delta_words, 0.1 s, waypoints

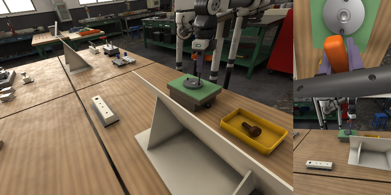R 198 255 557, 0 100 0, 59 0 81, 17. Base. Camera 429, -6 56 83, 99 11 0

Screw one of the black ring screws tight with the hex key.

R down 2 ccw 36 close 17 B500500500
